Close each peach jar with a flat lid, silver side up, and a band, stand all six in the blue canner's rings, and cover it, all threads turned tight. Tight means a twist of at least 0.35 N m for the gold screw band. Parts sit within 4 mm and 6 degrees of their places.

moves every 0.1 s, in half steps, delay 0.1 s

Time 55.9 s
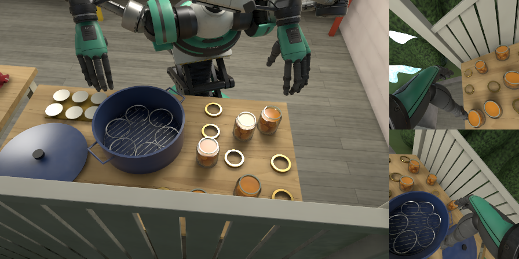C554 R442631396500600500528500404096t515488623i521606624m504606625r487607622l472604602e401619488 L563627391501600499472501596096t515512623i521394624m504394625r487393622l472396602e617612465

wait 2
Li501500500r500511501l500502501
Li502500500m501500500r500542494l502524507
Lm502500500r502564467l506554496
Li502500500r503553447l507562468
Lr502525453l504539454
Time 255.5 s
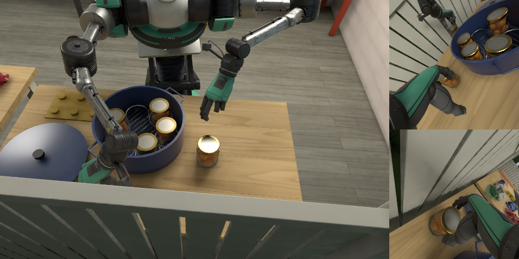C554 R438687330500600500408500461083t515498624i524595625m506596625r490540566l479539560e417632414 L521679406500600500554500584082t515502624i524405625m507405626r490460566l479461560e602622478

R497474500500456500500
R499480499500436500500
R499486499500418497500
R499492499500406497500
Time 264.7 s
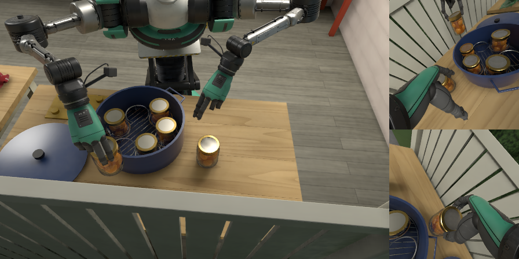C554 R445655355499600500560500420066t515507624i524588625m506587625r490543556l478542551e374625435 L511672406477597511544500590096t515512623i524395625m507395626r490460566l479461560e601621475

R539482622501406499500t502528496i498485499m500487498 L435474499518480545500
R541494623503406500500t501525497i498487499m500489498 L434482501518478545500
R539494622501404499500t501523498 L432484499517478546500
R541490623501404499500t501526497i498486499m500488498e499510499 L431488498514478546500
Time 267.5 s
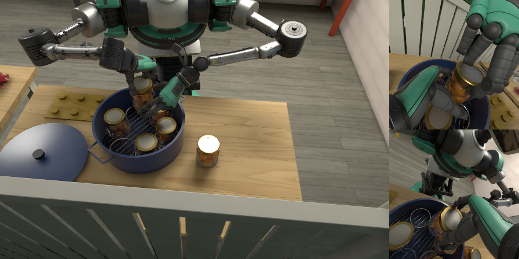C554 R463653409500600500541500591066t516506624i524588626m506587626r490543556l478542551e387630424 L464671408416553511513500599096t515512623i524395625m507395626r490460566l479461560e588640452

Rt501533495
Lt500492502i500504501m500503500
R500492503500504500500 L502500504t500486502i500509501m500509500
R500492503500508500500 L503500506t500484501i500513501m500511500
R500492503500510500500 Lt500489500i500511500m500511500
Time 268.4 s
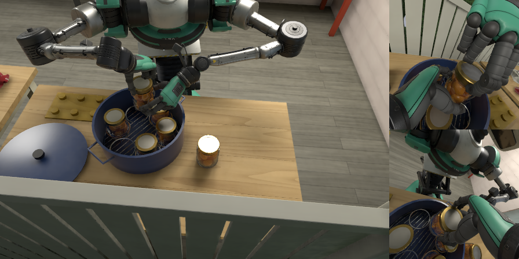C554 R463653409501600500549500587066t515507624i524588626m506588625r490543556l478542551e385630425 L464671408416553511513500599077t515501625i524408626m507411626r490460566l479461560e589640452

R500494500499510501500 Lt502457494i499519499m499515497r500500497
R501492501499508501500 Lt504452490i498525499m499525496l500500497
R500492503500514500500t503536494m500483497 Lr500500497
R497494503500530500500e474496519 Li498526498m500526495r500500497l501499498
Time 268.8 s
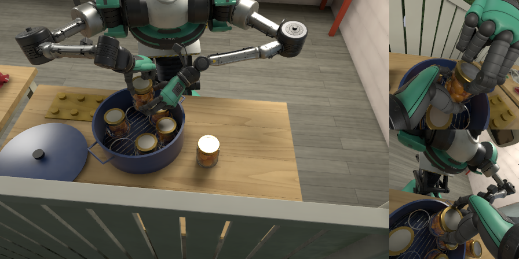C554 R463653409500600500554500584066t515506624i524587626m506587625r490543556l478542551e384630426 L464671408416553511513500599071t514495625i524408625m506409625r490460563l479461557e589640453

R497496503500550500500t503534494i498482498m500484497 Ll501499498
R497496503500576500500 Lt504453489r500500497l501499498
R494498503500596500500t504533495i498483499m500485498e433496560
R494496503500604500500t504532495 Lt505453489m499525495r500499497l500500498
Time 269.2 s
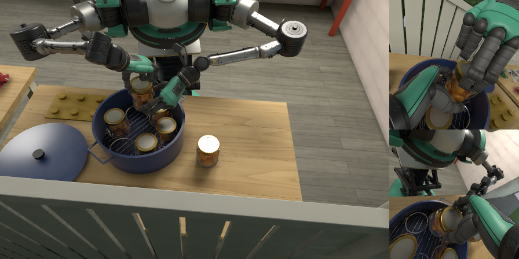C554 R462653409500600500584500555066t514506624i524588625m506587625r490543556l478542551e373630434 L464671408416553511513500599071t514495625i524409626m507410625r490460560l479460555e588640453

R496496504500606500500t504531495i498483499
R496496504500606500500e453486562 Lr500499498l500500498
R497496506499606501500t503532495i498482499m500484497
R497494506499606501500 Lr499499498l500499498
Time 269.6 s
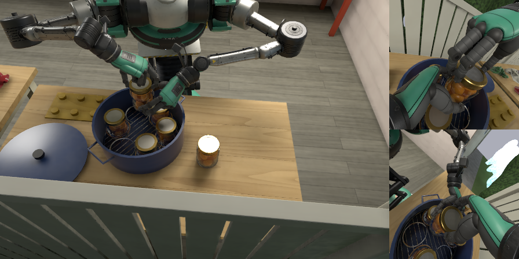C554 R461654409500600501599500484066t515507624i524588625m506588625r490543556l478542551e363628447 L464671409416553511513500599071t514496625i523409626m506410625r490459558l479459553e588640452

R499496507499606501500
R499496507500606500500
R500496506501606501500e529462469 Lr500498499
R502496507501606501500
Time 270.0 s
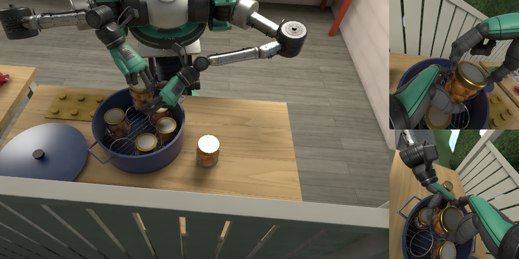C554 R461654410501600500562499422066t515507624i524588625m506588625r490543556l478542551e364624446 L464671409416553511513500599071t514497624i523410625m506411625r490458556l478458551e588640452

R503496506500606503500t503533495i498481499m500483497
R504496507500606503500e585438432
R506496505503606503500e597428440 Lt506450489i499522499m500522496
R506494505503606503500e601404465
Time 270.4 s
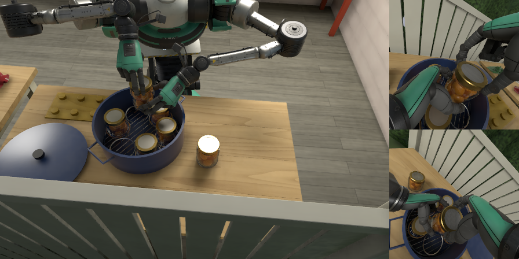C554 R462654411501600500493500400066t515508624i524589625m506589625r490543556l478542551e379612434 L464671409416553511513500599071t514497624i523411625m506411625r490457556l478458551e589640452

R506492505502600504500t503534494i498479499m501481497e596392491
R503492506500582503500i498478498e579420500
R503494506501558501500t503534493i498477498e554454501
R500496503503530500500t503535493m500480496
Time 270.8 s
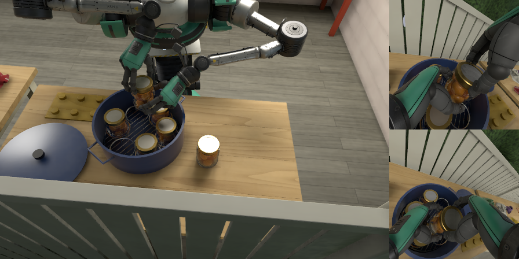C554 R462654411500600499435499424066t515508625i524589625m507589625r490543556l478542551e395596433 L465671409416553511513500599071t513497624i524411626m507411625r490457556l478458551e589640453

R500494503
Rt505534494i497478499 Lt509450489i497522498
Rt505533494i497479498m499481496
R503494503503512500500t505531495i497480499m499482497
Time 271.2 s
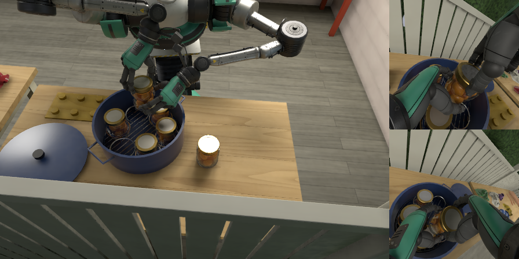C554 R462654411500600499430499429066t514508625i525589626m507589625r490543556l478542551e396596433 L464671409416553512514500599071t512497624i524411626m507411625r490457556l478458551e589639453

R504494501503550500500e541470503 Lt510450489
R506494503501576499500t506530495e558462505
R506492503500556500500t507529495
Rt512529496i496481499 Lt513450489m498523496
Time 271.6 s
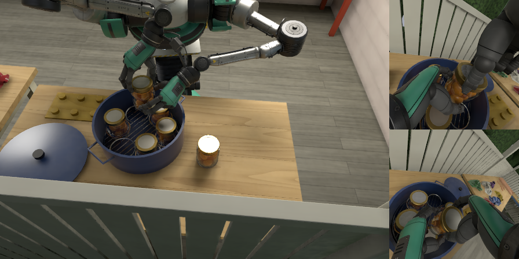C554 R463654411500600499410499456066t508509624i525589626m507590625r490543556l478542551e404591433 L464671409416553513515500599071t510497624i524411626m507411625r490457556l478458551e589639453

R499492501501508499500t515529496
R499492504t516529496
hold
Rt517530496 Lt510466497i498514500m499515498
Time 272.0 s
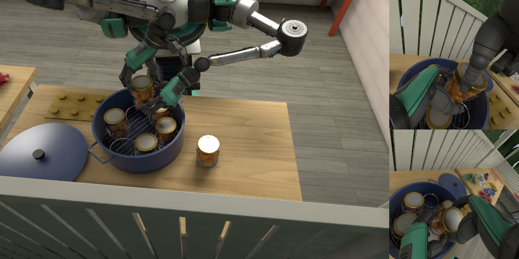C554 R463654411500600499409499458066t509508624i526588626m508590625r490543556l478542551e404591433 L464671409416553513516500599071t511497624i524411626m507411625r490457556l478458551e589639453

L501498496t502492501i499503500m500504500
Rt517531495i495481499 Lt500501500i500499500m500499500
Rt516535493i495479498m498480496 Lt501501500i500498500m500499500
Rt508537492i497476498m499480496 Lt501501500i500497500m500497500
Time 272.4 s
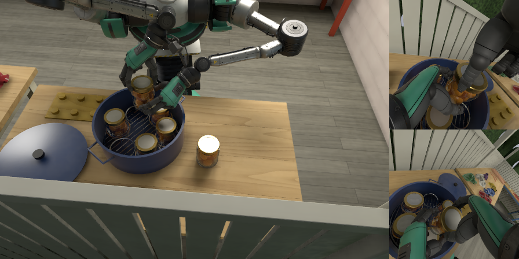C554 R463654411499600499409499459066t521508625i523589626m506588625r490543556l478542551e404591433 L465671409416553512515500599074t509500624i524411626m507411626r490457556l478458551e589639453

Rt500539491i498475497m500481496 Lt502500500i500497500m500497500
Rt495538492i499476498m501483497 Lt502506500i500493500m500493500r500501502l500501501
Rt493537493i499477498m501484497 Lt504506501i500493500m500492500r500504504l501503503
Rt492535493i500478498m502485497 Lt504504501i500496500m500496500r500501505l500502505
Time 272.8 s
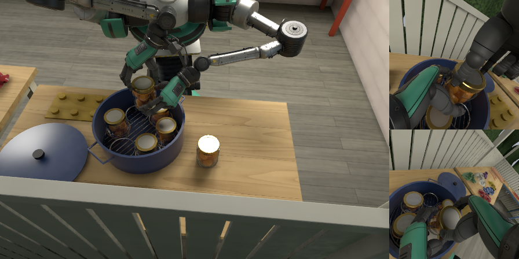C554 R463654411500600500408500460065t526507625i522589625m504586625r490543556l478542551e404591433 L464671408416553511513500599084t511504624i524405626m507405626r490457557l478459551e589640452

Rt493533494i500480498m502486497 Lt503499501r500501503
Rt495532495i500481499 Lr500500506l500500502
Rt497531495i499482499m501486498 Lt501498500l501500502
Rt498530495i499483499 Lr500501505
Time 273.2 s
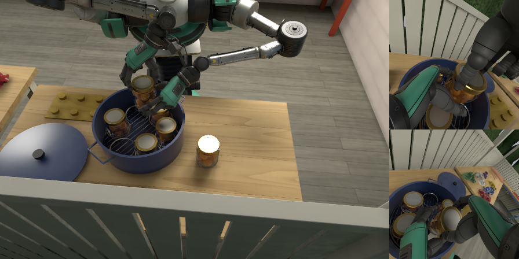C554 R463654411500600500408500460066t518506625i524588625m506587625r490543556l478542551e404591433 L464671408416553511513500599088t514506625i524402626m507402626r490459563l478461556e589640452

Lt501498500r500500502
R499494499500498500500 L504498501l500500502
R494492495500490500500t500532495m501485497 L511496500
R488492483500476500500 L524494498l500500502
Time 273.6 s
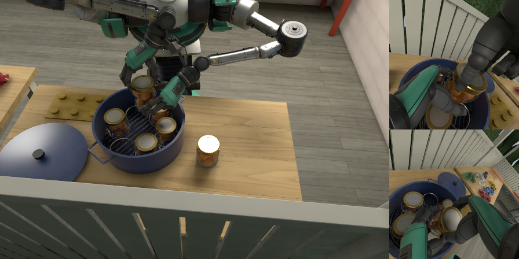C554 R463654411500600500409500459066t516506624i524588625m506587626r490543556l478542551e403591433 L465671408416553511513500599086t515504625i524402626m507402626r490460566l479461558e589639453

R476494467500456500500 L542490496499496499500
R466496452500436500500e426524518 L558484491500490494500t500501500
R454498438497420500500e403536530 L565480484500476486500
R451498429497410500500e390552539 L563478479501464479500
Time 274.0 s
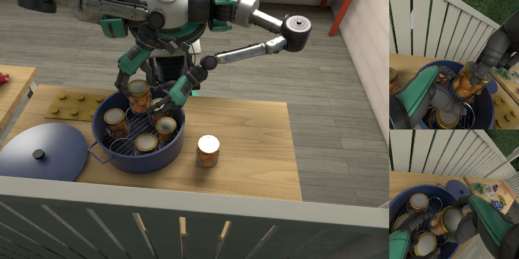C554 R458654403500600501428501430066t515507624i524588625m507588626r490543556l478542551e390596436 L474669406417555507508500600086t515504625i524402626m507402626r490460566l479461559e595635461

R448502427497406500500e387568548 L556482473503448470500
R449506428497404500500e396578553 L550486467506438464500e475460465
R454516435497404500500e410580555 L547492464510434463500e453452445
R461530448499404499500e428576551 L550496462514432464500e441450437
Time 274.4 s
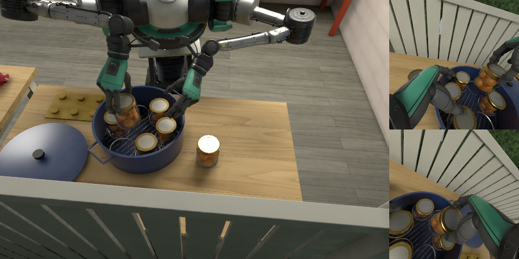C554 R448657388499600501486501401066t515507624i524588625m507588626r490543556l478542551e369611446 L487667399433571480470499596087t515505625i524402626m507402626r490460566l479461559e591628457

R475550463499404499500e446570543 L550502462519430465500e427456432
R485562475497410497500e464558532 L548504460520430467500e420462433
R493564488497422497500e478544521 L548506457526430469500e417470439
R497556494497440497500t503532495i497482499m500484497e488530510 L548508457529430472500e417482445
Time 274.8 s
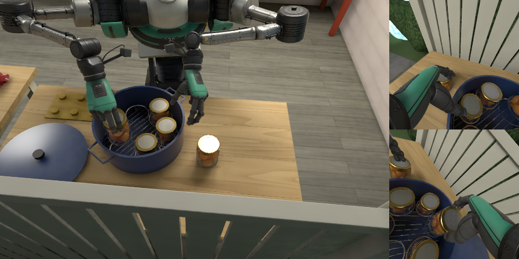C554 R443669381499600501549501413066t515507624i524588625m507588626r490543556l478542551e361623452 L498668390465587466429499571087t515505625i524402626m507402626r490460566l479461559e577621444

R500538497497462497500e494516503 L548512457532430478500e421486453
R501520499499482499500 L547516456533430482500e420474463
R501504501499492499500 L548518455535430486500e416458473
Rt502533495 L547520459536434490500e419464479
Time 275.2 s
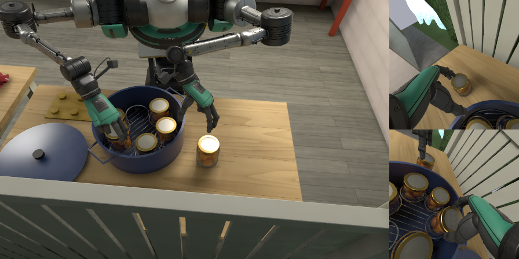C554 R442677380500600500568500427066t515507624i524588625m506588626r490543556l478542551e361625452 L509672381492597477404499528087t515505625i524402626m507402626r490460566l479461559e561615436

Ri498481499 L540522466531442496500e430484481
Rm500484497 L532524472525452499500e444510481
Rt502534495 L521518481516468501500e464516486
Rt502535494m500483497 L511514491508482500500
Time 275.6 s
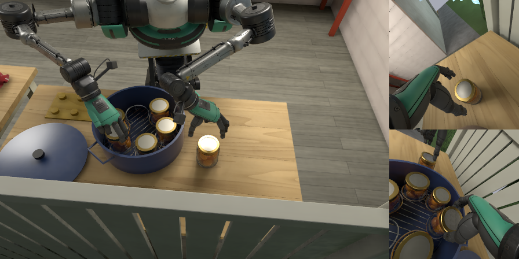C554 R442678380500600500569500428066t515507624i524588626m506588626r490543556l478542551e360626452 L517677375500600498401500489087t515505625i524402626m507402626r490460566l479461559e549615433

L506506500503492500500
Rt503536493i498480498m500482496
hold
hold
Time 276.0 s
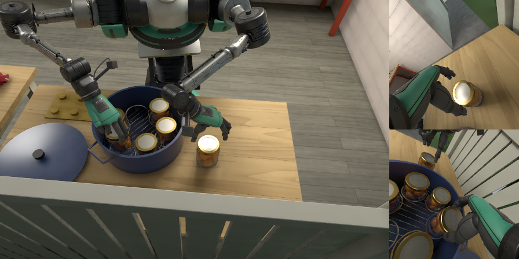C554 R442677380500600500569500428066t516506624i523588626m506587625r490543556l478542551e360626452 L518678374500600500401500484087t515505625i524402626m507402626r490460566l479461559e548616432

hold
Rt501535494i498481499m500484497
hold
Rt501533495i499482499
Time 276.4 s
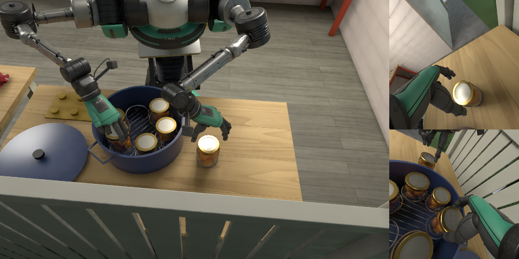C554 R442677380500600500569500428066t516506624i523588626m506587625r490543556l478542551e360626452 L518678374500600500401500484087t515505625i524402626m507402626r490460566l479461559e548616432

hold
hold
hold
R500500500501500501500t501534494m501484497 L500506500
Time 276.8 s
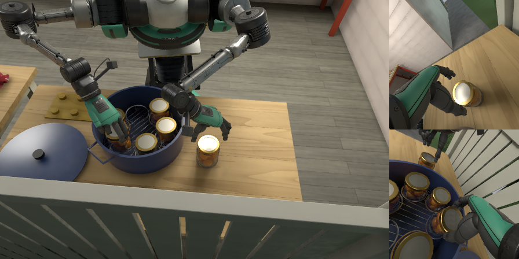C554 R442677380500600500569500428066t516506624i524588626m506587625r490543556l478542551e360626452 L518678374500600500401500484087t515505625i524402626m507402626r490460566l479461559e548616432

R500508500500500503500 L501518499
R500520500500500503500 L501530499
R501528501 L501536501
R500530503 L501534501
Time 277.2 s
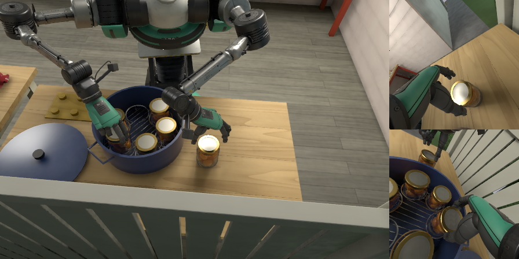C554 R442681380499600500569501428066t515506624i524588626m506587625r490543556l478542551e361626451 L518683374500600500401500484087t515505625i524402626m507402626r490460566l479461559e548619431

R500526503 L501524501
R500514500 L500512500
R501506501
R501498501
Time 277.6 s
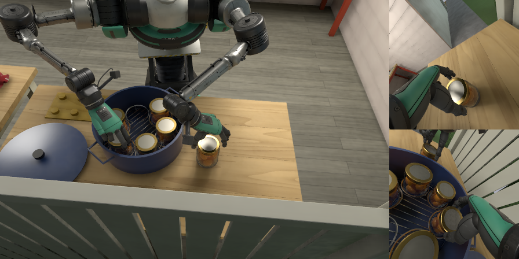C554 R442687380499600500569501428066t515506624i524588626m506587625r490543556l478542551e361628451 L518687374500600500401500484087t515505625i524402626m507402626r490460566l479461559e548621431

L500498503
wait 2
R499502501t501526497i498486499m500488498 Lt500498500i500501500m500502500
Rt500509500i499495500m500496500 Lt500492500i500507500m500508500
Rt500499500i500501500m500501500 Lt500489500i500510500m500511500
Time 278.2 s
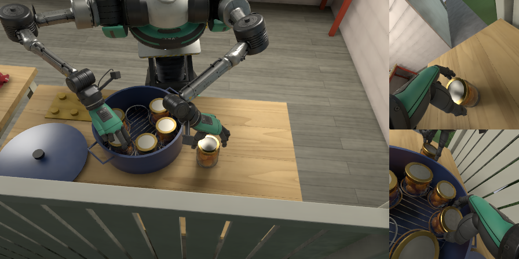C554 R442687380499600500569501428066t515506624i524588626m506588625r490543556l478542551e361628451 L518687374500600500401500484085t515504625i524403626m507403626r490460566l479461559e548621431

Rt500499500i500501500m500501500 Lt500489500i500510500m500510500
Rt500499500i500502500m500502500 Lt500502500i500503500m500505500
Rt500498500i500502500m500502500 Lt499500500i500498500m500500499
Rt500494500i500506500m500506500r500499501l500499501 Lt500495500i499500500m500502499
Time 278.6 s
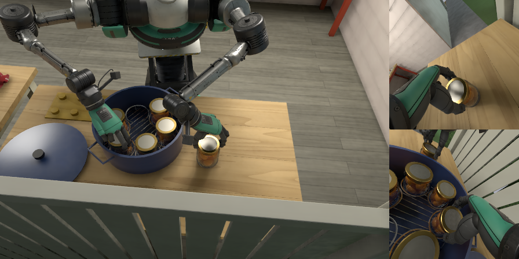C554 R442688380499600500569501428072t515503624i524590626m506590625r490543556l478542551e361628451 L518687374500600500401500484071t515498625i524411626m507412626r490460566l479461559e548621431

Rt500492500i500509500m500508500r500499502l500500503 Lt500489500i499503500m500504499r500500497l500500498
Rt500495500i500506500m500505500r500498506l500499504 Lt500488500i499505500m500506500l501500497
Ri499501500m500501500r500499504l501498506 Lm500507500r500500497
R501496501t500501500i499497500r500497504l501498503 L501498501500504500500t500489500i500505500m500508500r500500497l501499497
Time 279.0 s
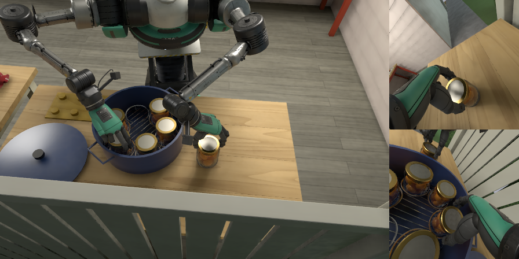C554 R442688380499600500569501428086t515497624i524598626m506597626r490541561l478541555e361628451 L518687374500600500401500484068t515495625i523412626m507412625r490460563l479461557e548621431

R501486501r500498503l500499502 L501500501500522500500r500500497
R500474503t500501500r500499503l500500502 L501502501500546500500t500488500l500500498e526480510
R502458507r500500502 L500504500500576500500r500500497l500500498
R505446515r500500502 L503506500500600500500
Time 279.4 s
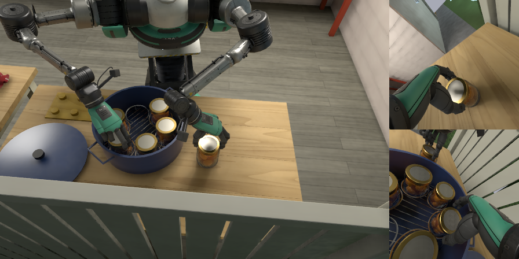C554 R442683380499600500569501428083t515498624i523595626m506596626r490539564l478540558e361627451 L518688374500600500401500514068t515496625i524413626m507413625r490460560l479460554e553618433

R508446532r500500502 L503506500499612501500r500499497l500499498e580474537
R513454551 L503506500499614501500
R516470562501500499500r500501501l501499501 L501506501501614501500e585486549
R518484563 L501506501501614501500t499488500r499499499l500499499
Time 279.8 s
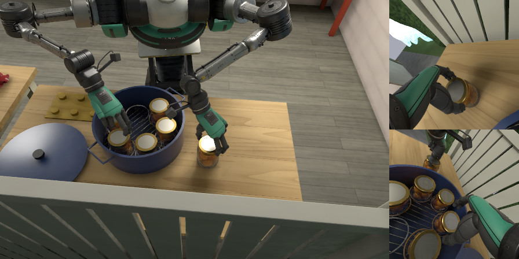C554 R445674389499600500569500428083t515498624i523595626m506596626r490540566l479540559e358627456 L518688374500600500441500581068t516496625i524413626m507413625r490459557l479459552e570614441

R514494549501500499500 L501506501500614500500
R510496531 L501506501499612501500e574520553
R503498514 L501506501500604503500r500499499l500499499
R500500503500500500500 L501506501500594503500
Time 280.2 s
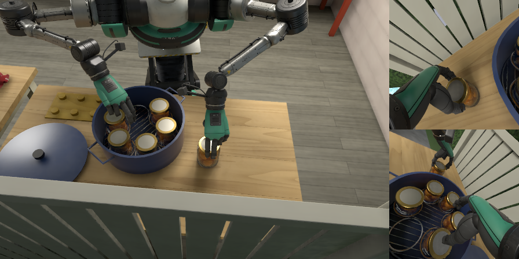C554 R447673397500600500569500427083t515498624i523595626m506596626r491540566l479539560e357628459 L518688374501600500514500599068t515496625i524413626m507413625r490458557l478458551e584616451

R500500500 L503506500500586503500e525522518
L501506499500582503500
L501506499501580501500e514556500
L501506499501584501500e508588488
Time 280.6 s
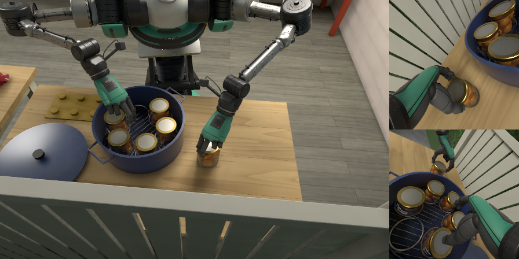C554 R446673397500600500569500427083t515498624i523595626m506596626r491540566l479539560e357628459 L518688374501600500567500574068t515496624i524413626m507413625r490458556l478458551e588623454

Re501494501 L503506500501590501500e492592476
L503506500501598501500
L500506500501606501500
L499506501501612501500
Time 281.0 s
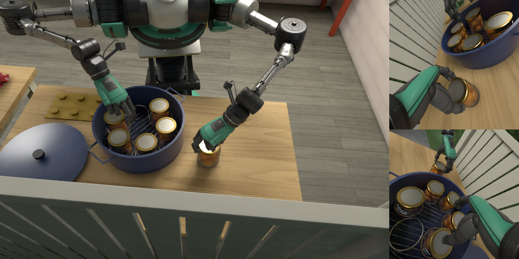C554 R447673397500600500569500427083t515498624i523595626m506596626r491540566l479539560e357628459 L519688374501600499599499516068t515496624i524413626m507413625r490458556l478458551e583637447

L499506501501614501500e406514431
L499506501501608501500
L499504501501588501500e405494447
L499506501503562500500
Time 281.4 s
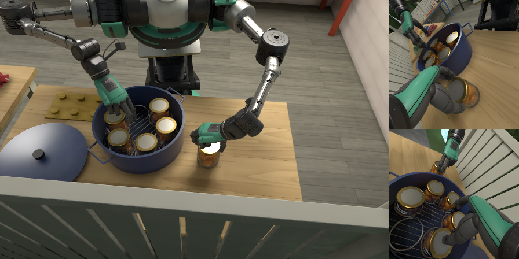C554 R446673397500600500569500427083t515498624i523595626m506596626r491540566l479539560e357627459 L518688374499600499584500446068t515496624i524413626m507413625r490458556l478458551e565639435

L499504501503534500500
hold
hold
hold
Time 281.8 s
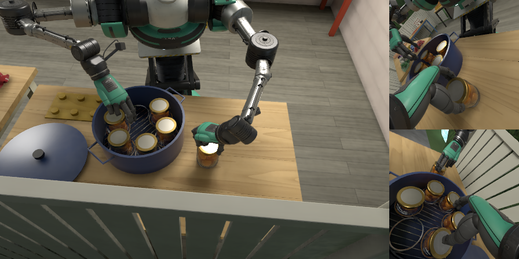C554 R447673397500600500569500427083t515498624i523595626m506596626r491540566l479539560e357627459 L518688374499600499575500434068t515496624i524413626m507413625r490458556l478458551e560638433

hold
hold
R500500497
hold
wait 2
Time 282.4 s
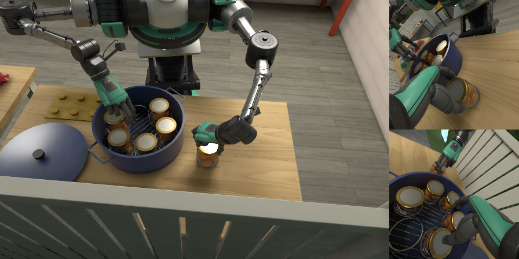C554 R446673397500600500569500427083t515498624i523595626m506596626r491540566l479539560e357627459 L518688374500600499575500434068t515496624i524413626m507413625r490458556l478458551e559638433

Rt500496500i500504500m500504500 Lt500481499i499507500m500510498r500500501l501501501
Rt500491499i500510499m500509500 Lt501465495i499515499m499517496
Rt500491499m500509500 Lt502453490i498522498m499524494
L501502501r500499500
Lt502452488i498523497m500525494r500499499l500500499
hold
